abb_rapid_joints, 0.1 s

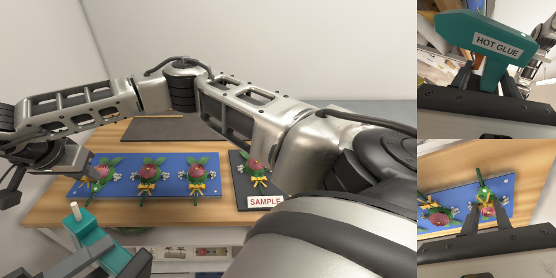R joints 89 11 -93 83 -108 96 -63, 505 -42 933, 24 -24 -94, 71 71 0, 30. L joints 4 34 -28 136 89 -54 -137, 267 -16 974, 0 -98 -18, 0 -18 98, 53. Torso joints 395. Base. Head -46 40. Camera 99 -61 1278, 54 -55 -64, -71 -70 0
T_ROB_R: MoveAbsJ [89.4,10.9,-92.9,82.9,-108.2,95.9,-63.3], vmax, fine, tool0;
T_ROB_R: g_MoveTo 30.3;
T_ROB_L: MoveAbsJ [3.6,33.9,-28.1,135.5,88.6,-54.3,-136.5], vmax, fine, tool0;
T_ROB_L: g_MoveTo 53.0;
Set_torso [395.1];
Set_base [0.0,0.0,0.0];
Set_head [-45.6,40.1];

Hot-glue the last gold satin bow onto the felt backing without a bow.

T_ROB_R: MoveAbsJ [87.6,11.2,-94.2,82.6,-109.8,93.9,-63.1], vmax, fine, tool0;
T_ROB_R: g_MoveTo 27.9;
T_ROB_L: MoveAbsJ [3.6,33.9,-28.1,135.5,88.7,-54.3,-136.6], vmax, fine, tool0;
T_ROB_L: g_MoveTo 52.5;
